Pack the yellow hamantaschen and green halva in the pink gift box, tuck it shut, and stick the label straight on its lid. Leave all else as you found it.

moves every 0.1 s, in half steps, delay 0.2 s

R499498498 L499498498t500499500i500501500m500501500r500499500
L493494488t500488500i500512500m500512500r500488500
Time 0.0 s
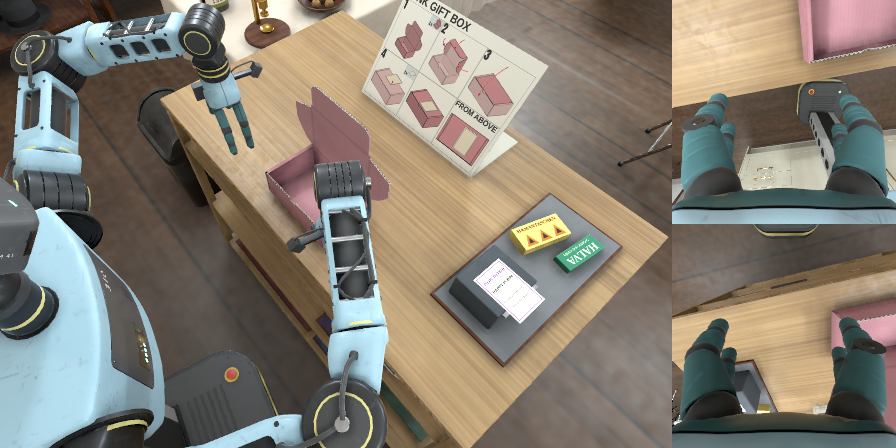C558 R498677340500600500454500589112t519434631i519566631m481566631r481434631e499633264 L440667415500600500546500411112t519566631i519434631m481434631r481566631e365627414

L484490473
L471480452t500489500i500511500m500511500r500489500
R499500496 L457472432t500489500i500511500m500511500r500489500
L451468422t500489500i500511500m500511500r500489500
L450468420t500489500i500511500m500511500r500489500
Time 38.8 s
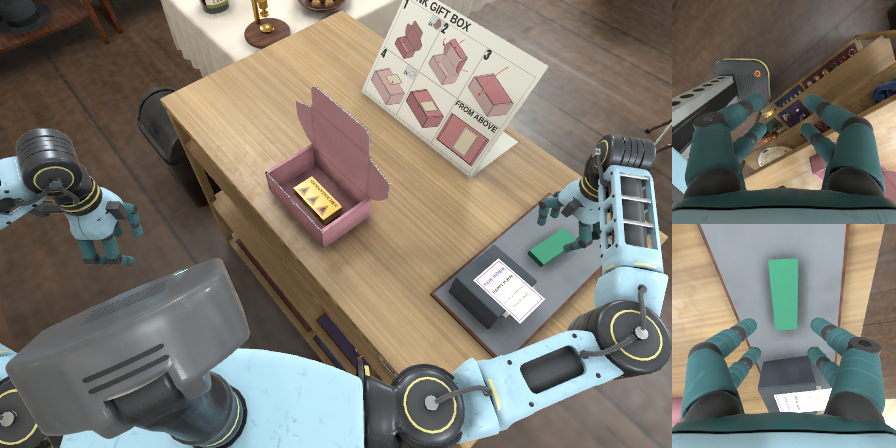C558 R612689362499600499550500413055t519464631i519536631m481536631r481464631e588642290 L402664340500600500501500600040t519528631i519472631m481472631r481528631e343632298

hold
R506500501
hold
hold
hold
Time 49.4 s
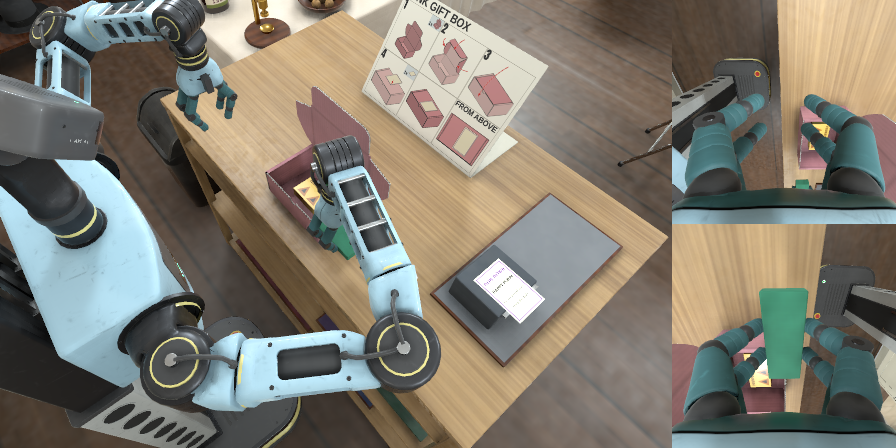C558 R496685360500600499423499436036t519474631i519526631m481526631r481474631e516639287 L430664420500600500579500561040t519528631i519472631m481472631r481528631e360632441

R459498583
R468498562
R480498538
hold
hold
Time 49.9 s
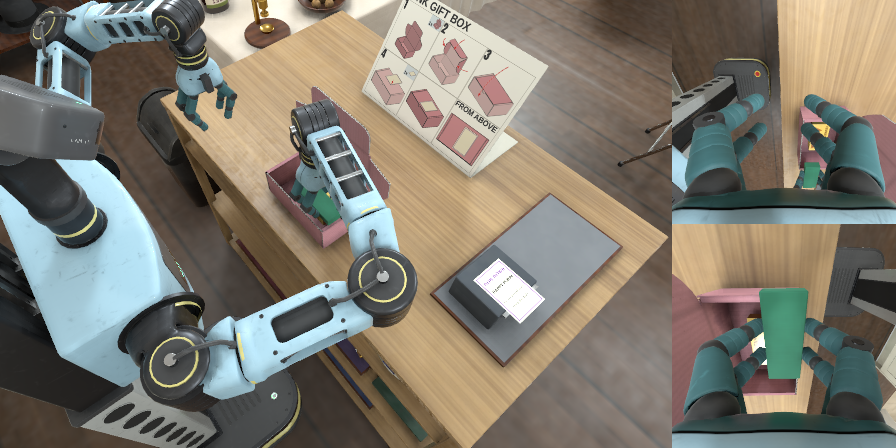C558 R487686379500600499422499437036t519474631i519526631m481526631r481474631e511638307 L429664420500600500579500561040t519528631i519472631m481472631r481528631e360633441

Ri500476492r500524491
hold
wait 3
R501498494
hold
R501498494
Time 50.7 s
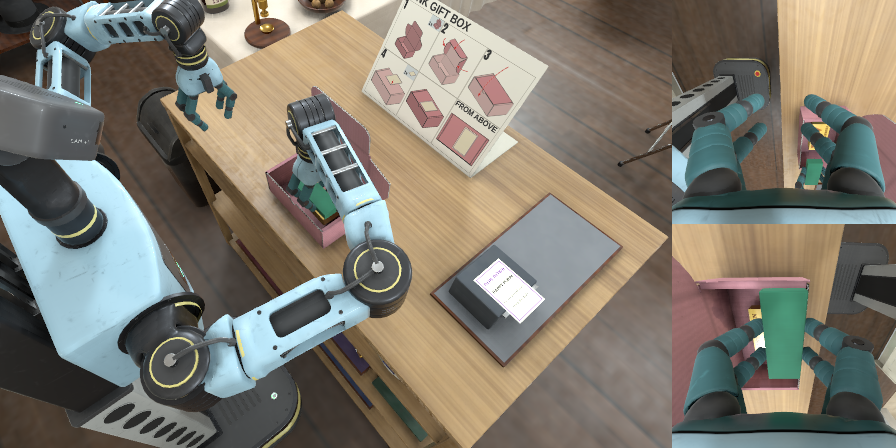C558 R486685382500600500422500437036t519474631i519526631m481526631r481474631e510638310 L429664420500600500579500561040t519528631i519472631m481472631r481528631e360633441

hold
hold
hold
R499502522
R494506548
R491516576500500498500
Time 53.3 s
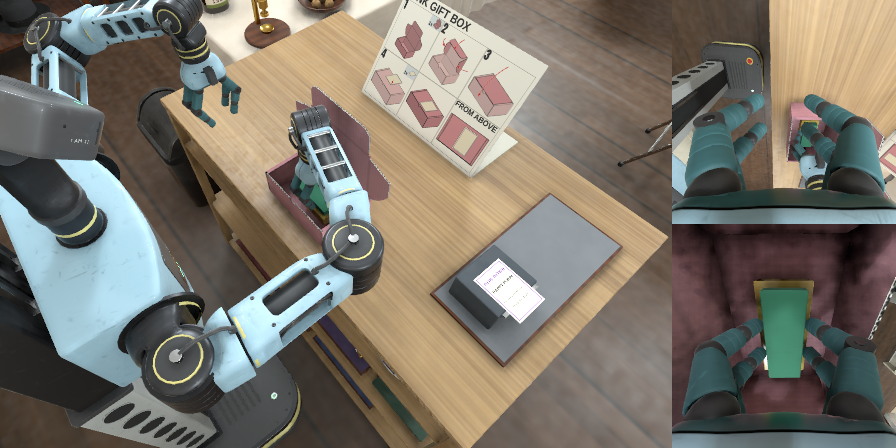C558 R485705398500600500422500437044t519470631i519530631m481530631r481470631e502646323 L432666425510599492574497567040t519528631i519472631m481472631r481528631e356635440

R498418481 L523518549483476469500
R503400464 L523518549483476469500
R518402436503504503500 L523518549483476469500
R536416414507506506500 L523518547482476471500
R558440397512510511500 L523518547482476471500
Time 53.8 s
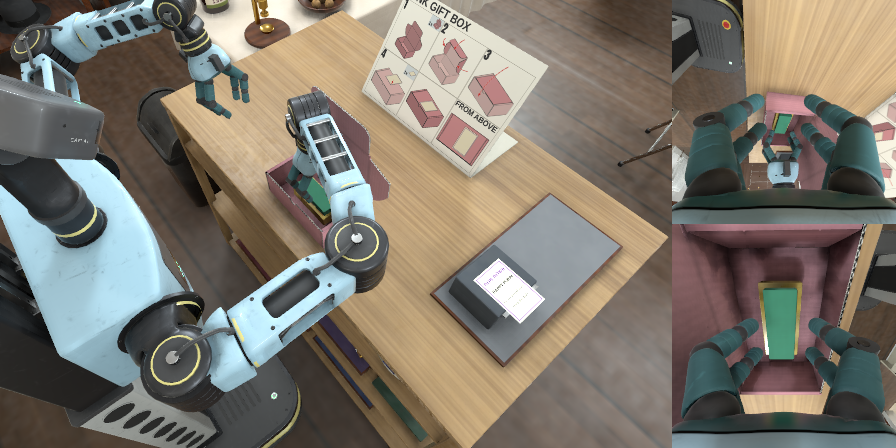C558 R485693395501600501422501437051t519466631i519533631m481533631r481467631e504642321 L438670435532593484561493579040t519528631i519472631m481472631r481528631e348639437

R575460389516512512500 L523518547482476471500
R586472385517516515500 L523518547483476469500
R588478384519516515500 L523518547483476469500
R592482387521518515500 L523518549483476469500
R597482392527522517500 L523518549483476469500
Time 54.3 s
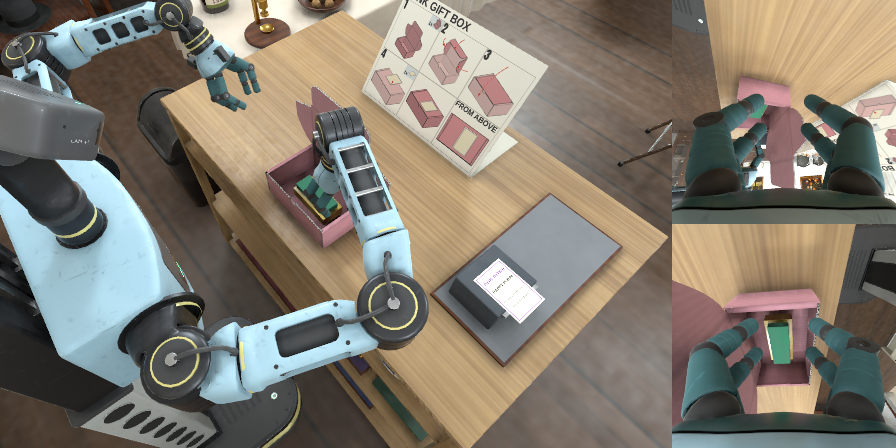C558 R497682376494599511418502443051t519466631i519533631m481533631r481467631e514639298 L443673445552583479546493588040t519528631i519472631m481472631r481528631e343642435

R602486404537530517500 L526518546483476469500
R605490419549536518500 L529518542483474469500
R600494438555540518500 L536518536485474469500
R596496454560544517500e454518371 L542518529487474470500
R588498468562544517500e452514393 L551516519489472470500
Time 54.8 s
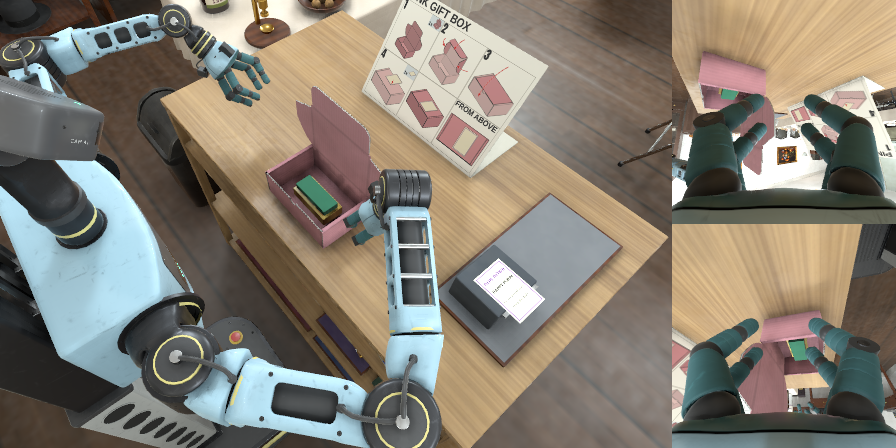C558 R516680358487592537409503460051t519466631i519533631m481533631r481467631e515644266 L449677455571567480530497595040t519528631i519472631m481472631r481528631e340644433

R583500479562546515500e454506410 L557512510491472471500
R575502498563546513500 L562510501493474471500
R565504520561548511500 L559506494496478474500
R549508551556548506500 L554504489497480479500
R533510576551544502500 L546504489498484483500
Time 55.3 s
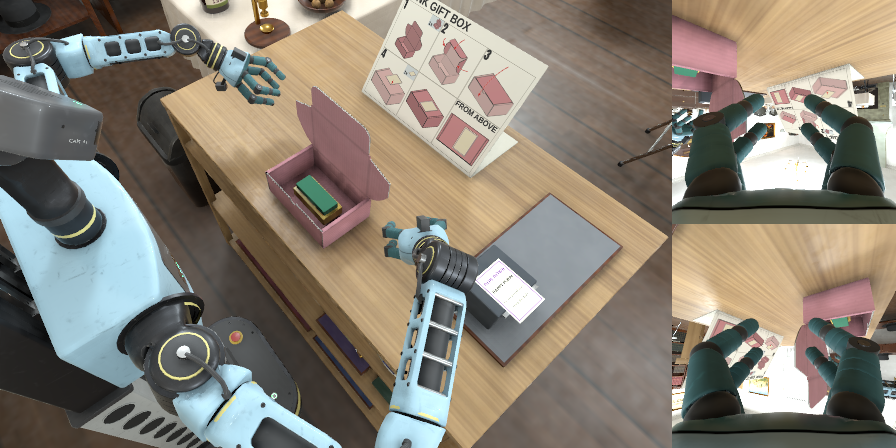C558 R533679355494568574401503490051t519466631i519533631m481533631r481467631e506647245 L460679458585551490512499599040t519528631i519472631m481472631r481528631e342644434

R515508582542536498500 L537502491497486487500
R501504572532526497500 L529502491499490489500
R494500548521516499500
hold
hold
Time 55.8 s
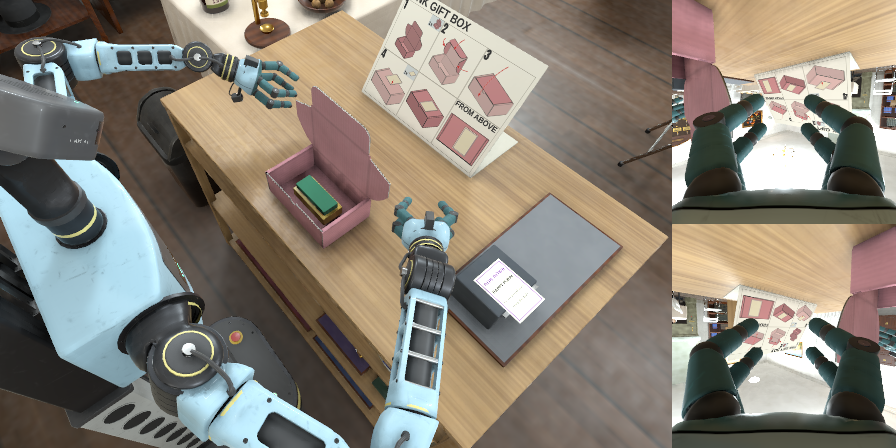C558 R540680368515544589401501517051t519466631i519533631m481533631r481467631e507650246 L468680457591542498502500600040t519528631i519472631m481472631r481528631e345645436

hold
L500498498
hold
hold
hold
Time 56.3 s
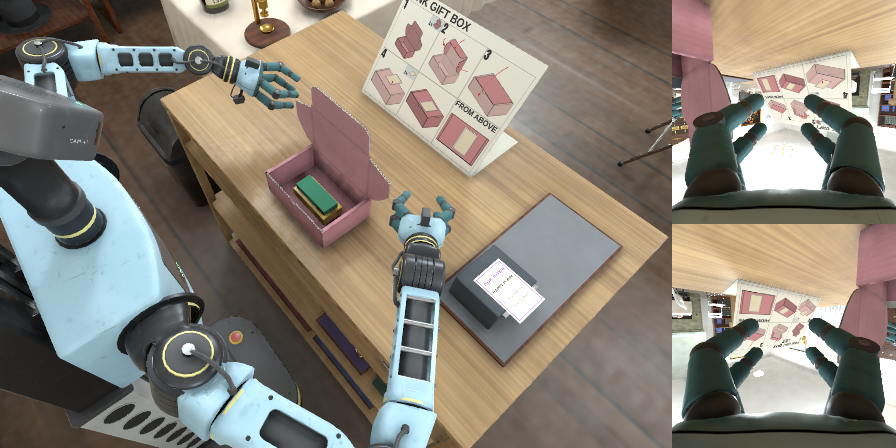C558 R539680370517541590402500519051t519466631i519533631m481533631r481467631e508651248 L469680457591541499502500600040t519528631i519472631m481472631r481528631e346645437

R496498499 L498498500
R496498501
hold
hold
hold
hold
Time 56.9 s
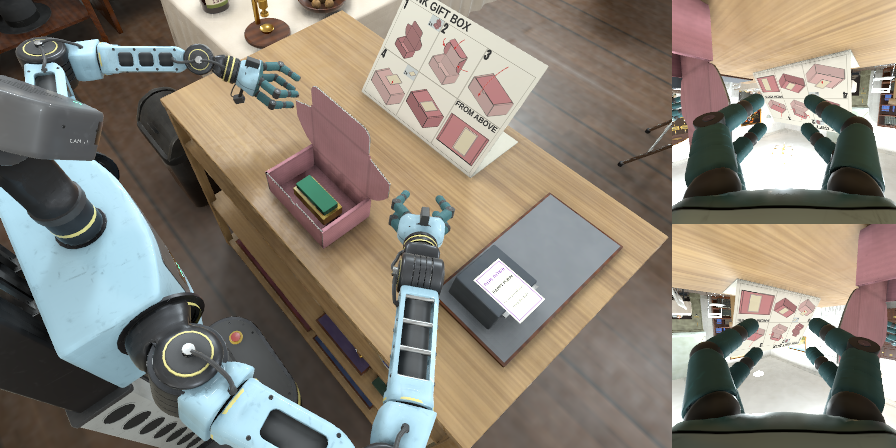C558 R539680371517541590402500519051t519466631i519533631m481533631r481467631e508651248 L469680457591541499502500600040t519528631i519472631m481472631r481528631e346645437

R489500510t500505500i500495500m500495500r500505500 L507498487
R481500520 L516498477
R473500526500502500500t500505500i500495500m500495500 L520500468500498498500
R470500523500504500500i500495499m500495499r500505499 L519500466500496498500
R466498512500506500500t500508498i500487497m500487497r500512497 L507500465500494500500
R467498498500510498500t500503499i500495499m500495499r500504499 L496498466500490500500
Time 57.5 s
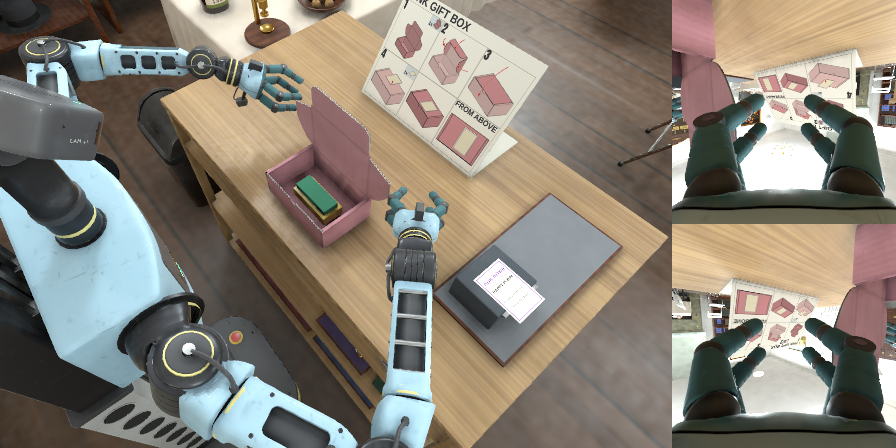C558 R537680374517541590402500519042t519471631i519529631m481529631r481471631e509652250 L471680454591541499501500600040t519528631i519472631m481472631r481528631e347645437

R467498490500512498500t500499501i500502501m500502501r500498501 L485498469500488500500
R468498486500514500500 L481498470500486500500
R465498485500514500500t500497501 L480496466500486498500
R458498486500512500500m500504500 L479498460500488498500
R451498490502510500500m500506501 L480496454500490498500m500495501
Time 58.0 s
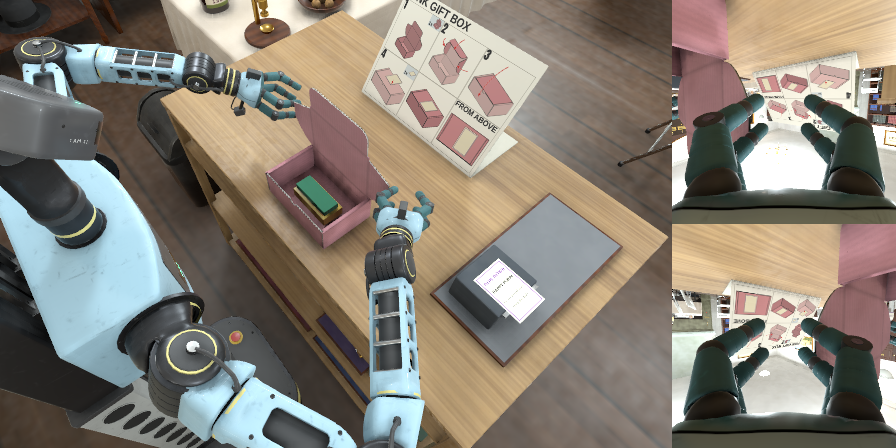C558 R531680373524541588404500526038t519472631i519526631m481524631r481473631e508654249 L470680448591541506494500600040t519528631i519472631m481475631r481528631e345645436

R446496495502508500500m500510501 L484496447500492500500m500492501
R444496503m500514503 L492496442m500488502
R442498510m500518504 L500498442500498500500m500484503
R446500518498496500500m500517503e509512523 L507500446500502500500m500484502
R451502523498490500500m500514502e512504528 L512502450500508500500m500487502
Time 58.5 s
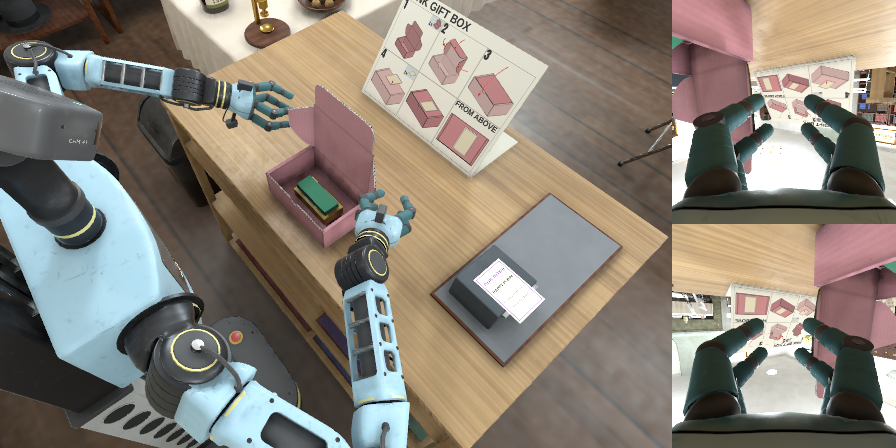C558 R522680372529540587405499532040t519472631i519527631m481522630r481472631e507656247 L467680439591540511488500599040t519528631i519472631m481478630r481528631e341645434

R464502528498476500500 L518502459500522502500m500490501
R475502527498464500500m500506500 L520502468500536502500
R484500523500456500500m500504500 L519500480500544500500m500496500
R491498518500454500500m500502500e509482506 L519498488500544498500m500498500e526490513
R498496516502456500500m500501500e513468515 L520494495500544498500m500499500e530490513
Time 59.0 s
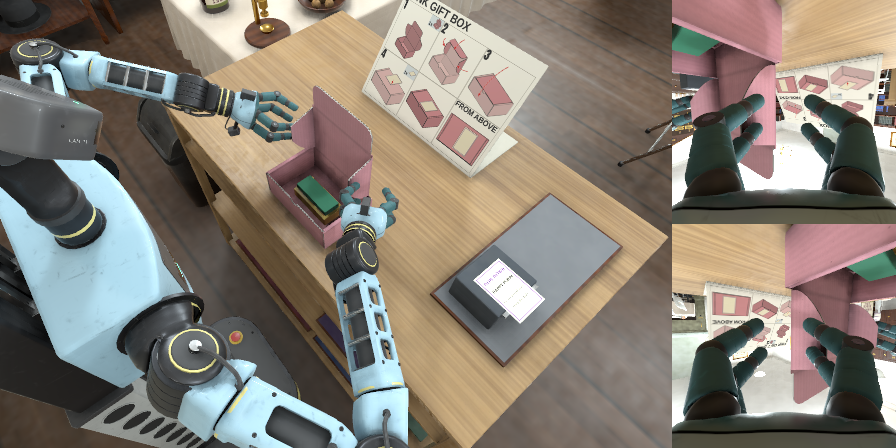C558 R514681377518542589402500520040t519472631i519527631m481534632r481472631e508656251 L469681431591542500500500600040t519528631i519472631m481467631r481528631e344645435

R502496517502458500500m500500499e513476522 L519494498500542498500m500499501e535494515
R505496520502452499500m500499500e514502534 L522494495500552498500m500500501e549504518
R504496526500440498500m500499500 L527494492500562498500m500500501
R498496533502432500500m500498500 L532494487499570496500m500500501
R491492537503428503500 L537492484499570496500m500499500
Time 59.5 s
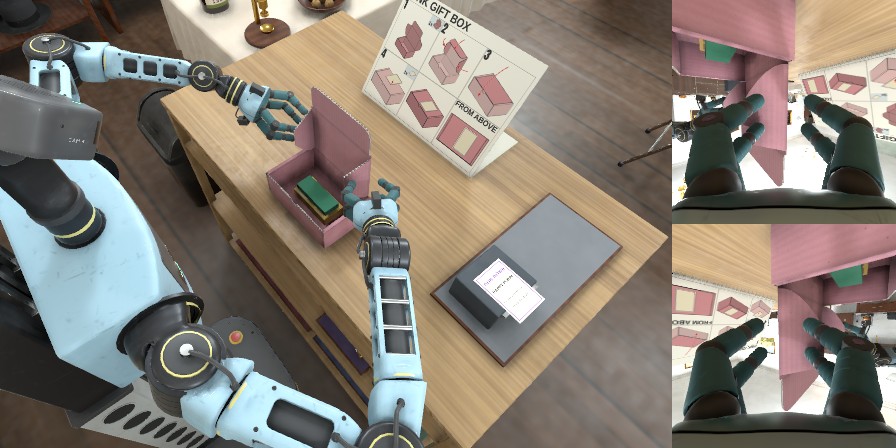C558 R513681380490542590401500489040t519472631i519527631m481532631r481472631e511652254 L473681430586542472531500595040t519528631i519472631m481469632r481528631e349644438

R487492536505436503500m500499500 L535492482499564496500m500499500
R483492535506446501500 L532492477499552498500
R481494534504458501500 L531494475499542498500m500500499
R480496532502466500500m500499500 L529498474500534498500m500501500
R484498525500476500500 L523498481500524498500
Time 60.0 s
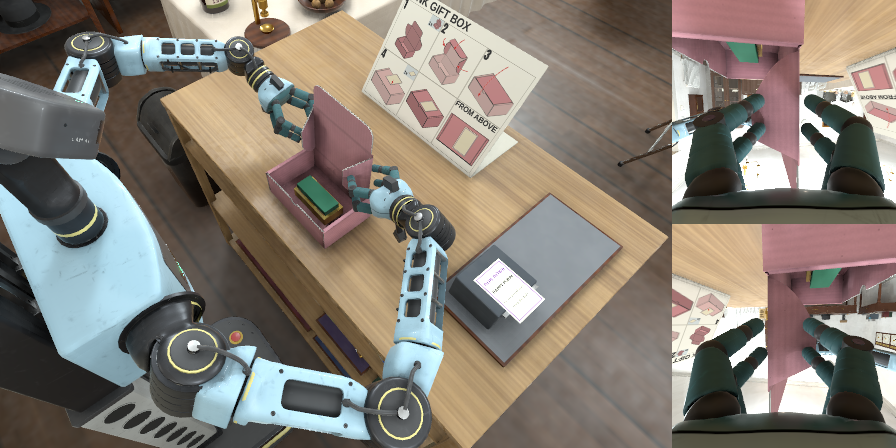C558 R511680387452541578415500448040t519472631i519527631m481529631r481472631e514660270 L480680426567540437568500573040t519528631i519472631m481470632r481528631e367647443

Lm500501500
Lm500501500
hold
Rm500500501
Lm500501500
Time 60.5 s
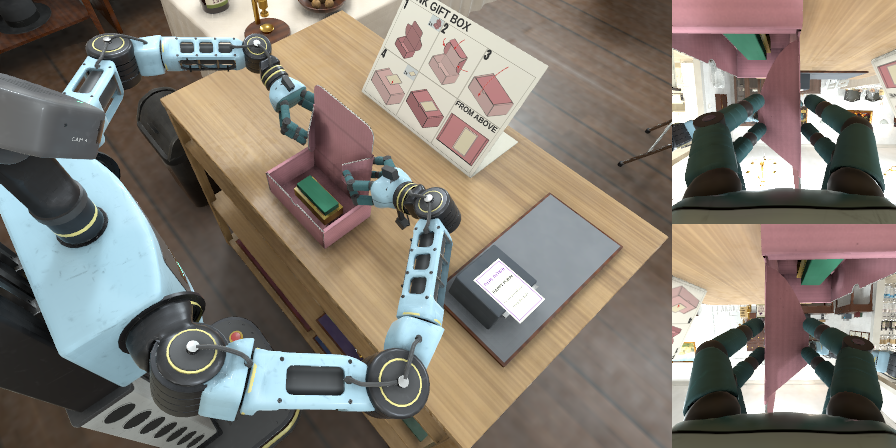C558 R509680391442540571423500437040t519472631i519527631m481528631r481472631e514661280 L483680424558540429578500563040t519528631i519472631m481471631r481528631e377648443

hold
hold
Rt500508500i500491500m500499500r500508500 Lt500492500i500508500r500491500
Rt500512500i500487500r500512500 Lt500488500i500512500m500501500r500488500
Rt500512500i500487500r500509500 Lt500488500i500512500m500500499r500488500
Rt500501499i500495499m500495499r500502499 Lt500494501i500512500m500501500r500500499
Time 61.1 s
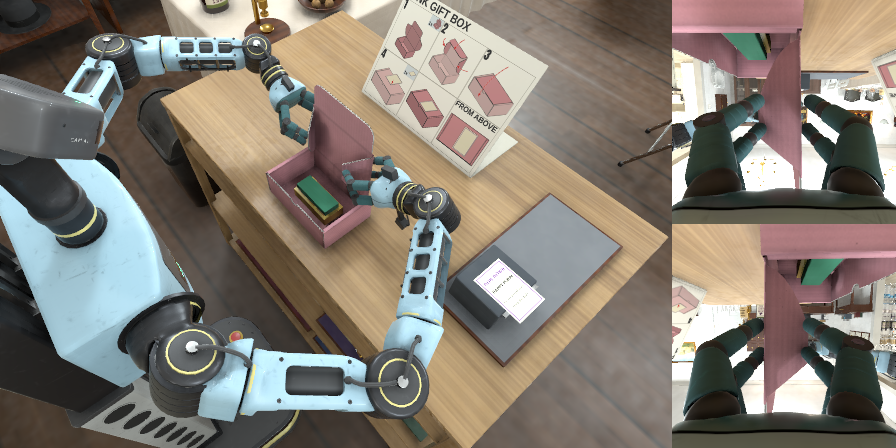C558 R509680391442541571422500437037t519473631i519526631m481528631r481473631e514661280 L483680423558540429578500563038t519527631i519473631m481472631r481527631e377648444

Rt500504497i500492496m500482495r500508496 Lt500498499i500505498m500512498r500494498
Rt500510495i500484491m500472490r500517492 Lt500493496i500512494m500524494r500485494
Rt500514494i500480489m500471489r500523490 Lt500486492i500519489m500531489r500474488
Ri500486493m500481493 Lm500523491r500477489
Rt500511496i500487494m500489497r500517493 Lt500487495i500515493m500516494r500480491
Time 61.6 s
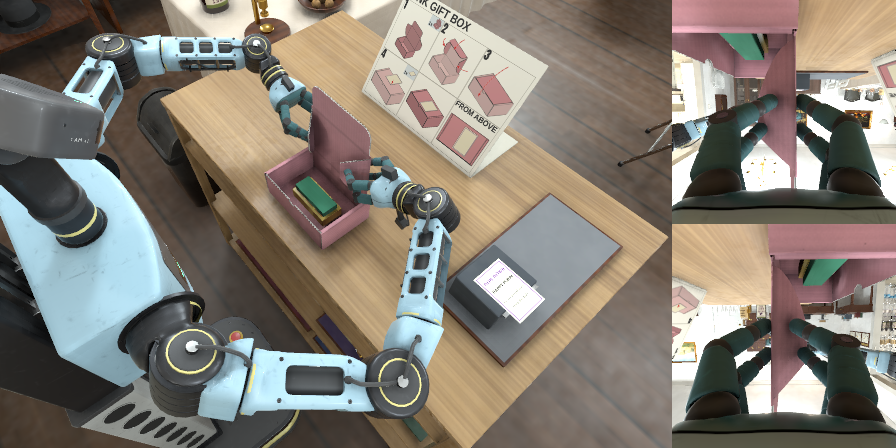C558 R509680391442541571422500437012t519483629i519511628m481520629r481482629e514661280 L483680423558540429577500563014t519517631i519487630m481476630r481518631e377648444

Ri500487495m500493499r500514495 Lt500491498i500514494m500507499r500485494
R503498497t500509498i500487494 L498498500i500515493
R505500497500498498500i500486493m500491497 L499500498501498502500m500508497
R508500500i500485492 L501502494i500516491
R510500502i500485491r500513493 L503502497t500492496
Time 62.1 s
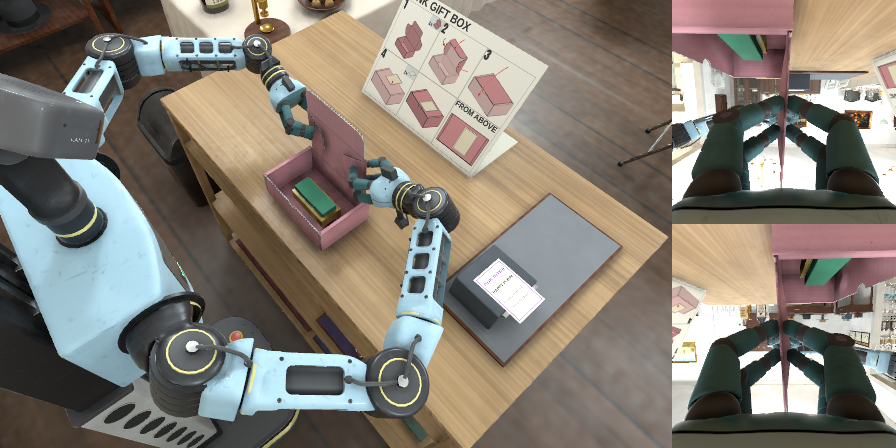C558 R509680391442541571422500437000t519490628i519505627m481510627r481491628e514661280 L483680423558540429577500563000t519509628i519494627m481490627r481507628e377648443

R508498502 L504500499
R507498504 L506500501
R507498504 L507500504
R507498504 L507500504
R505498503 L505500503
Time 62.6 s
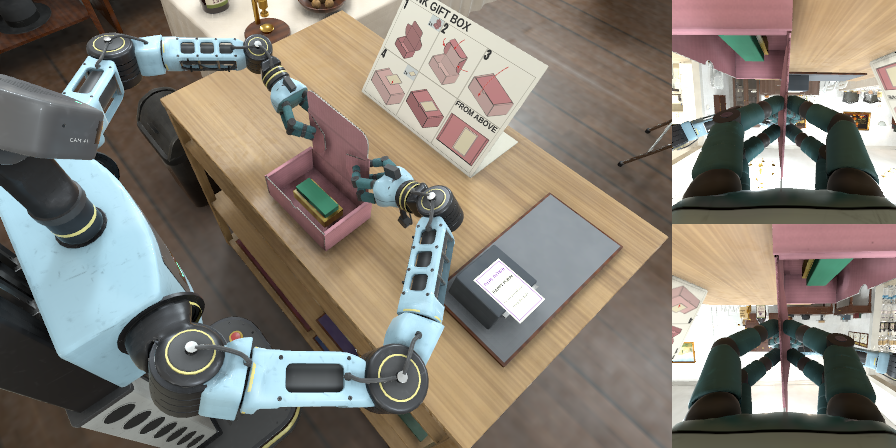C558 R510680392442541570423500436000t519490628i519505627m481509627r481491628e514661282 L484680423558541430577501564000t519509628i519494627m481490627r481507628e378648444

hold
hold
L500500500
Ri500484490m500492497 Li500517490m500507497
hold
hold
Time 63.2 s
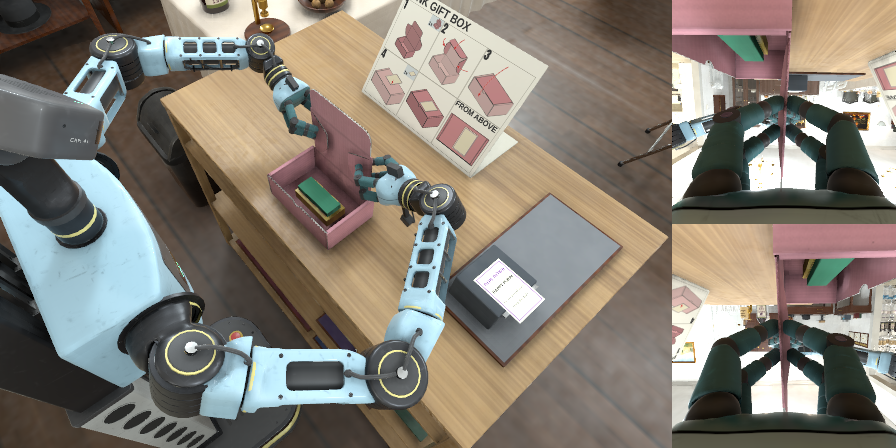C558 R512680393442541570423500436000t519490628i519505627m481509627r481491628e514661283 L485680424558541430577501564000t519509628i519494627m481490627r481507628e379648443

R501500496500498500500t500506497i500489494m500495498r500509496
R502500492500496500500t500501500i500497499m500499500r500502499
R503500488500494500500t500498500i500502500m500502500r500498500
R504500484500494500500t500497500i500504500m500504500r500497500
R505500481t500493500i500509501m500507501r500493500 Li500518489
R505500479t500481501i500522503m500520502r500480501
R506498475500498500500t500479501i500521503m500522502r500477501
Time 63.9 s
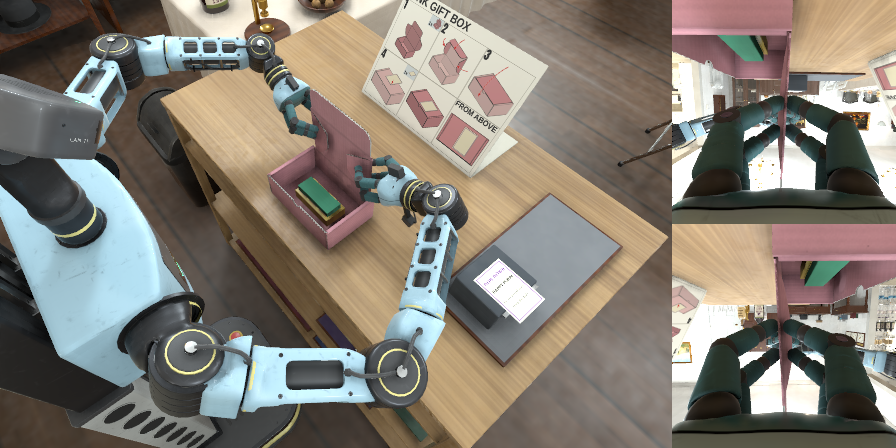C558 R512680392440541569425500434004t519487629i519507627m481513628r481488629e514661283 L485680424558541430577501564000t519509628i519494627m481490627r481507628e379648443

R510498469t500487501i500517502m500523501r500484501
R517498463t500496501i500509501m500516500r500494501
R528498455m500503501
R540492446m500495501
R550478440499500498500m500492500
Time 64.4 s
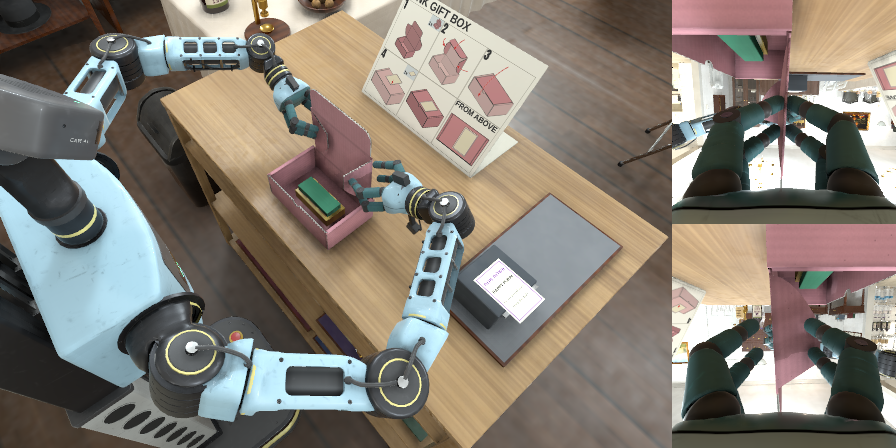C558 R514680387439541568425500433046t519467630i519530630m481538630r481467630e514661280 L485680424558541430577501564000t519509628i519494627m481490627r481507628e379648443

R552444449495504488500m500494500
R548406464490506475500i500501500 Lt500493497i500519488m500506498r500487493
R539376485482510463500
R530360503479512453500
R518358529474516446500
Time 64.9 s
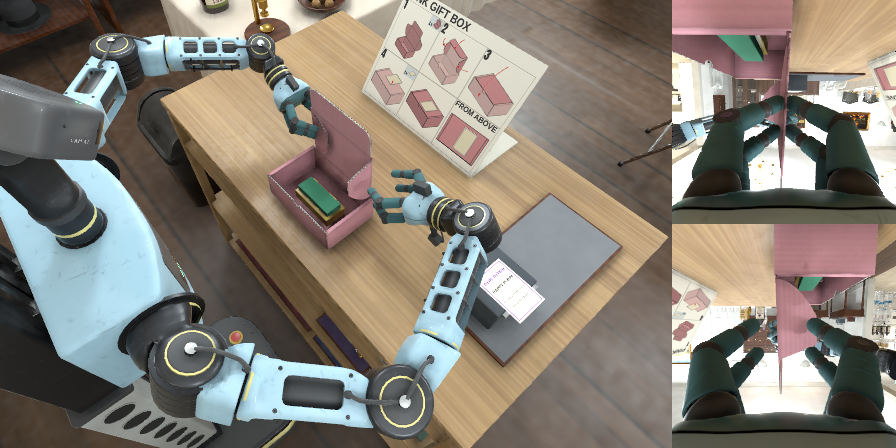C558 R523674377443545568424503435047t519468631i519531631m481533631r481468631e515657274 L485680424558541430577501564000t519509628i519494627m481490627r481507628e379648443

R505364555473518442500
R490382584473518442500
R476400607475518442500
R462420622477516443500
R451436630477516443500
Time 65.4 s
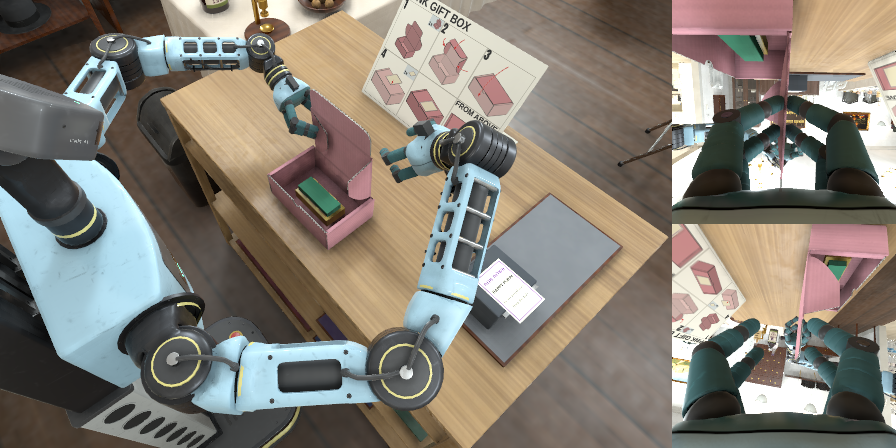C558 R528648383469572562422519440048t519468631i519532631m481532631r481468631e516637283 L485680424558541430577501564000t518509628i519494627m481489628r481507628e379648443

R435456628477516443500
R419474626477518443500 Li500520487
R406490621477518443500
R399502615477516445500
R403518600479514450500
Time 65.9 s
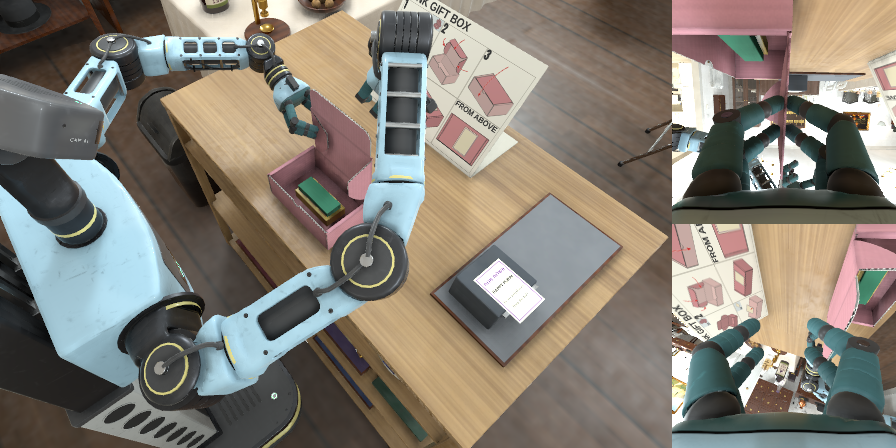C558 R519637407505587550427537443048t519468631i519532631m481532631r481468631e505619310 L485680424558541430577501564000t518509628i519494627m481489628r481507628e379648443

R414534580484512457500
R437548548491508471500
R456558518
R462552488502500492500
R459538467504500493500e537490468
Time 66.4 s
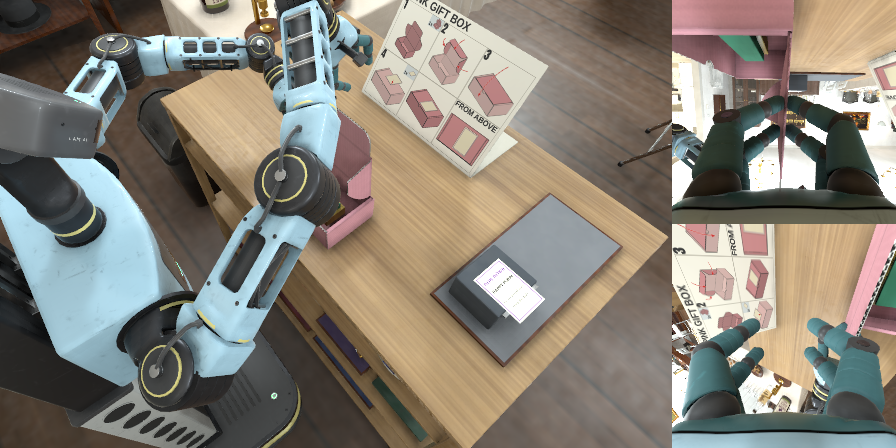C558 R503640426537586536435551443048t519468631i519532631m481532631r481468631e483615332 L485680424558541430577501564000t518509628i519494627m481489628r481507628e379648443

R451528455508500492500
R446524450512500486500
R445530449517500482500 Li500520486r500489495
R448538450520500476500m500503500
R450544453526500469500 Lt500491496m500511496r500493496
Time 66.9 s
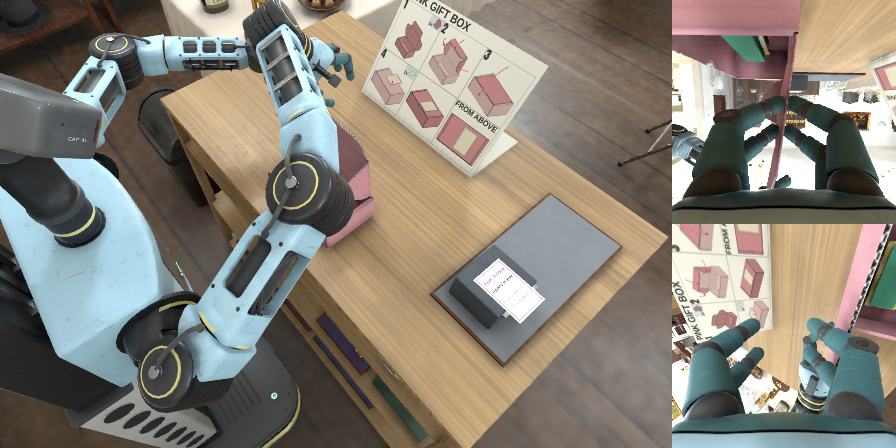C558 R494647422543581539439558446047t519468631i519531631m481530631r481468631e489613327 L485680424558541430577500564000t518509628i519495627m481487628r481505628e379648443

R453548456531498464500i500502501
R458548461531498466500m500504501
R465542467526498471500
R477530478517498482500m500505501
Ri500504500
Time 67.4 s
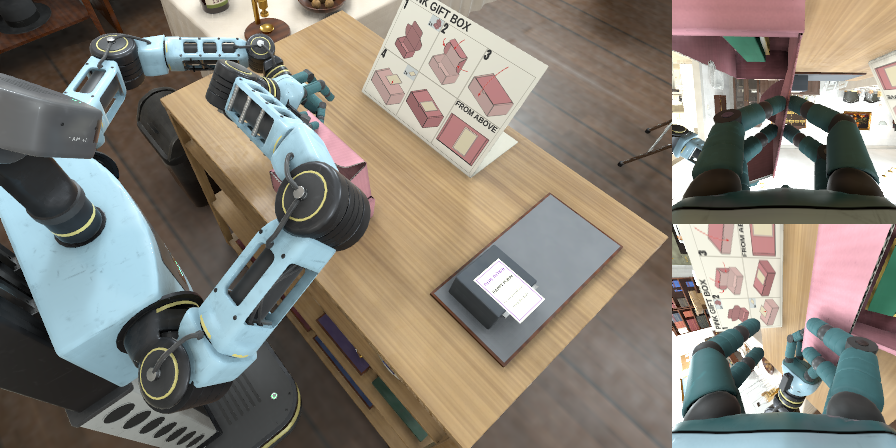C558 R485654413558563552453578459047t519468631i519531631m481530631r481468631e493609320 L485681424558541429577500564000t518510628i519495627m481487629r481505627e379648443

R495508495i500506500m500507500 Li500518487r500494497
R499504498500500498500i500507500m500508500
Ri500508500m500509500
hold
Ri500507501m500508501
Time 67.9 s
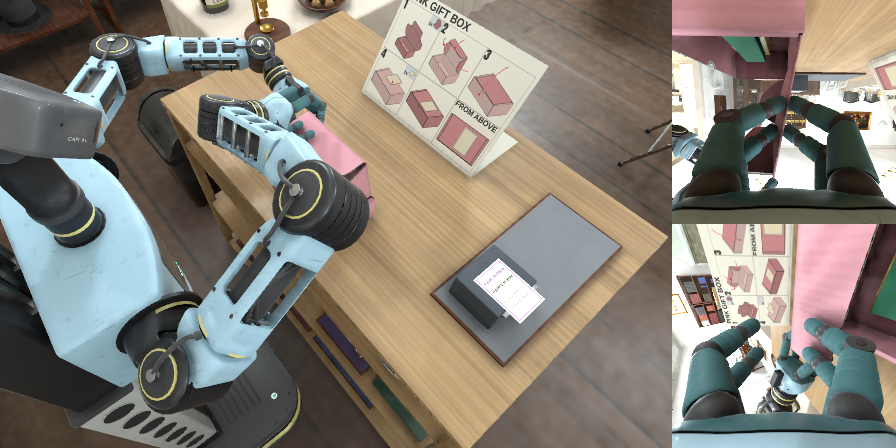C558 R482658411563553557460585465045t519468631i519529631m481529631r481468631e492608321 L485681424558541430577500564000t518510628i519495627m481487628r481505627e380648443

Ri500507501
Rm500507501 L500498498t501493497i500514491m500508497r500495498
L499498496500496500500t500498499i500505497m500503499r500498499
L498498493t500501500i500499500m500499500r500501500
L497498489500496502500t500503500i500497500m500497500r500503500
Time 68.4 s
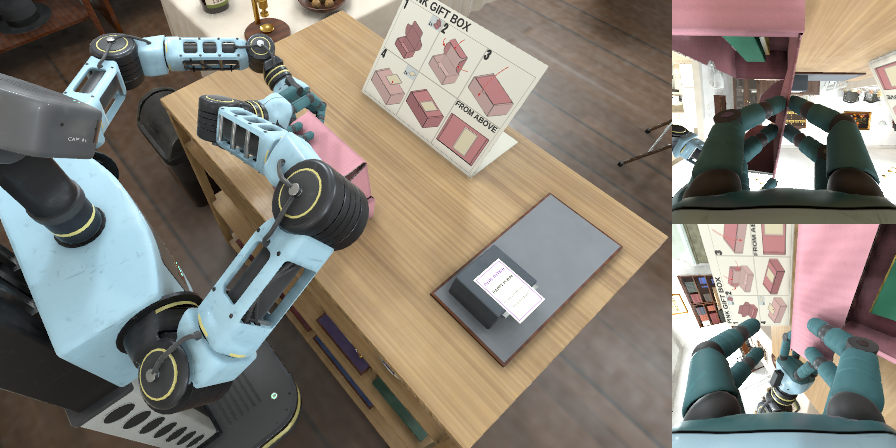C558 R482658411563553557460585465048t519468631i519532631m481532631r481468631e492608321 L485681424558541430577500564000t518510628i519495627m481487628r481505628e380648443

L495498486500496502500t500505500i500495500m500495500r500505500
L493498486500496502500t500519502i500477503m500480502r500525502
L491498487500496500500t500536501i500465504m500464501r500543501
Ri500504500m500504500 L489498493t500535500i500466503m500458498r500538501
L484500498t500519500i500477501m500463495r500522500
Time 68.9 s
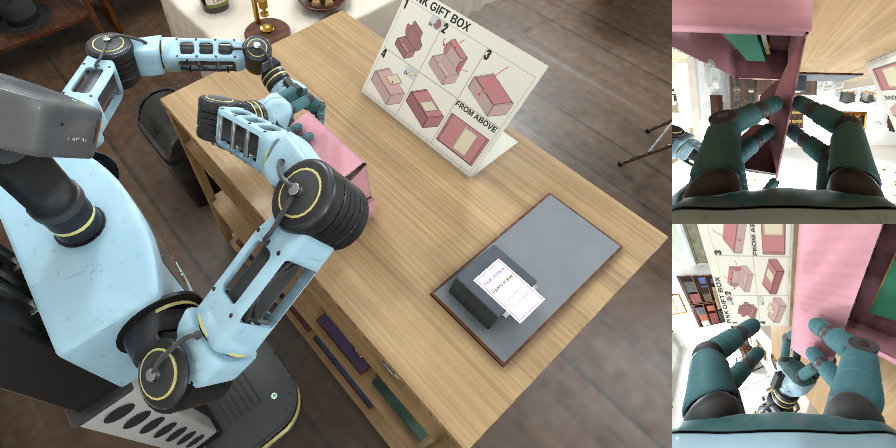C558 R482658411563553557460585464049t519468631i519533631m481534631r481468631e492608321 L484680423560541431575500566014t518518629i519488627m481479629r481512629e377648443

Rm500503500 L477500509t501504500i500488500m500489499r500507500
Ri500503500 L471500516t501497501m500505502
L465498526i500497500m500514503
Rm500502500 L460500536502502500500m500512502
L460508546507508504500m500512501
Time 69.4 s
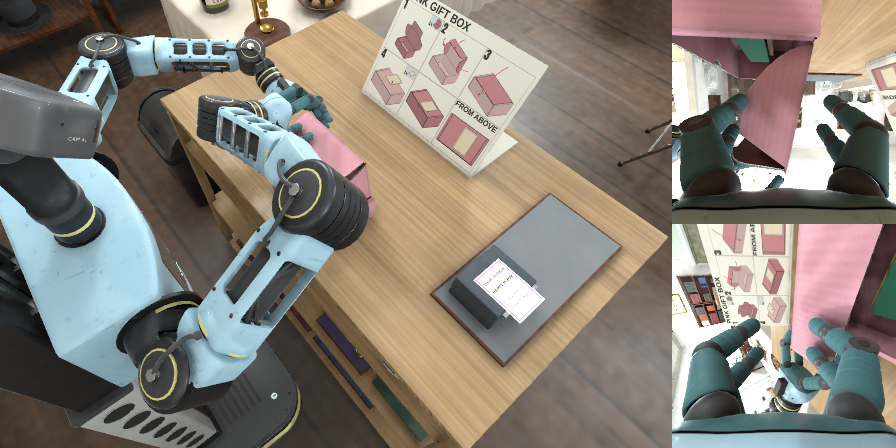C558 R482658411563553557460585465049t519468631i519533631m481534631r481468631e492608321 L481680423561541432574500567077t519548631i519455631m481441629r481547631e373648443

Ri500503501 L462522552515518508500m500512501
L478544548525534514500m500511501
Rm500502501 L495562536534548519500m500509501
L510572519538554522500m500506501
L519572507538554522500m500499500
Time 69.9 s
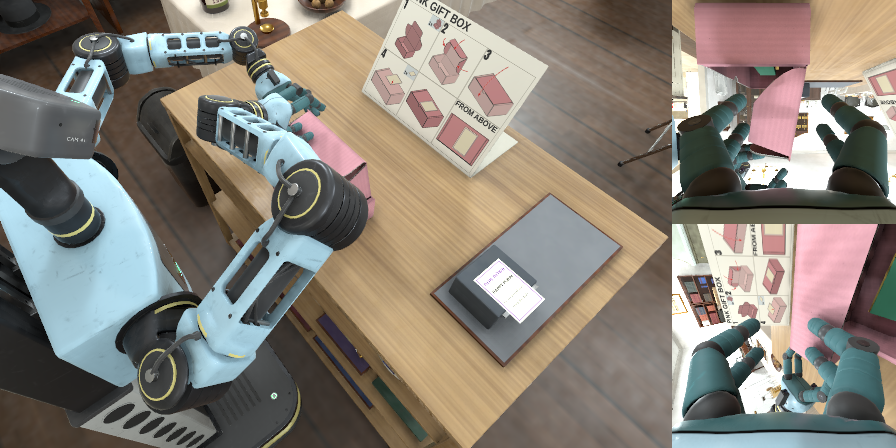C558 R482658411563553557461585465048t519468631i519532631m481533631r481468631e492608321 L473683432554547430580499561077t519547631i519453631m481453631r481547631e373648443

L519562498533546518500m500496500
L516548496528536513500
Ri500504500 L509530496518522509500m500496500
hold
hold
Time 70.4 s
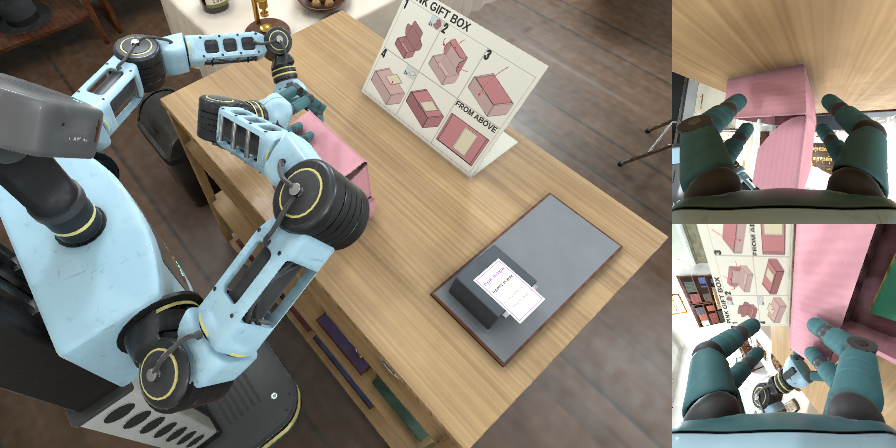C558 R482658411563553557460585465048t519468631i519532631m481532631r481468631e492608321 L475697435523568430595499531077t519547631i519453631m481455631r481547631e393648441

hold
Rm500502500
hold
hold
hold
L501500496
